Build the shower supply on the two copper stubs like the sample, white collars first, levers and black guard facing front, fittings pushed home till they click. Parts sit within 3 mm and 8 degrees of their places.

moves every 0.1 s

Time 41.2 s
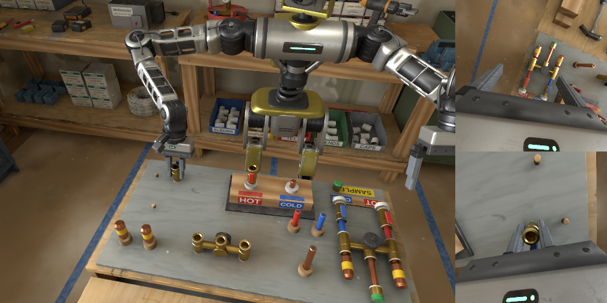C543 R461677412496597475402500517027e431602486 L614622353499593464400500502110e655610417

R500484500
R500473500
R501463500500498500500
R509456498500491500500
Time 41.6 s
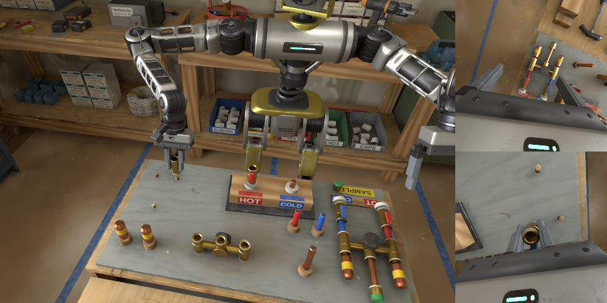C543 R462668412496597474401500517027e431600489 L614622353499593464400500502110e655610417

R518455496500482500500
R527464494500474501500
R533475493500468500500
R536484492500465500500e502500477
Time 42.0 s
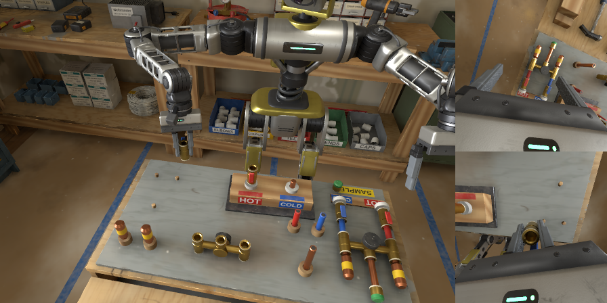C543 R473650410505597475402500479027e431599485 L614622353500593464400500502110e655610417

R536489492500465500500e503499474
R535492493500466500500
R535492494500466500500
R535492494500465500500
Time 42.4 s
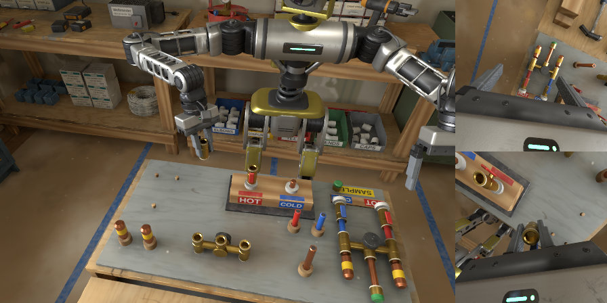C543 R488646406517597481426500433027e433599473 L614622353500593464400500502110e655610417

R534492494500465500500
R534492494500466499500
R534492495500466499500
R534492495500465500500e518499465
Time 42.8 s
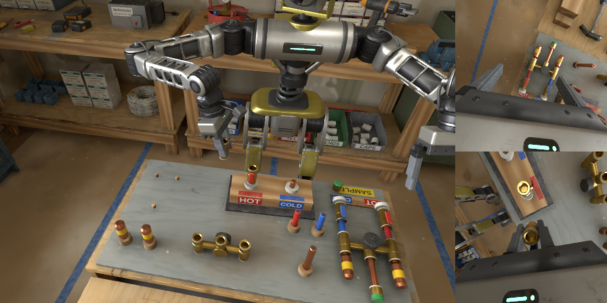C543 R503643404525597492470500405027e439601458 L614622353500593464400500502110e655610417

R534492495500465500500e520497465
R533492495500465500500e522497466
R533492495499466500500
R533491495499466500500
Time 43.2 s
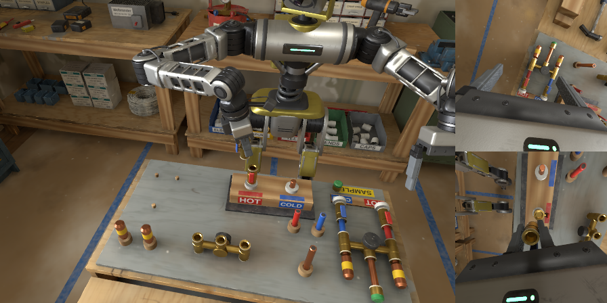C543 R516640402526597504516500401027e449600443 L614622353500593464400500502110e655610417

R532491494500465500500
R532492494500465500500
R532493494500466500500
R532495494500466500500
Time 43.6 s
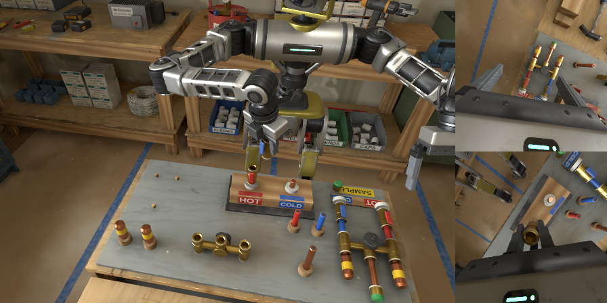C543 R532636399519597518568500427027e464598429 L614622353500593464400500502110e655610417

R532499494500465500500
R531508494499465499500e538492481
R529517494499467499500e536493485
R523530495499474500500e529504490
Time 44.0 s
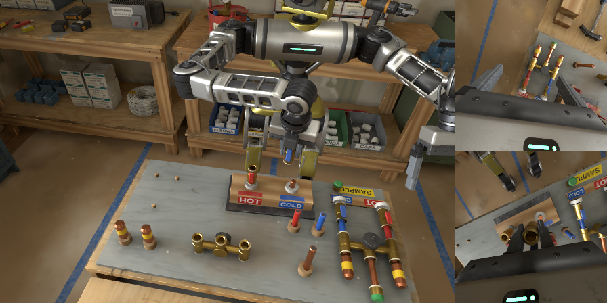C543 R546639397508597525596500471027e481596421 L614622353500593464400500502110e655610417

R516539496500483500500
R507533498500491500500
R502521500
R500510500
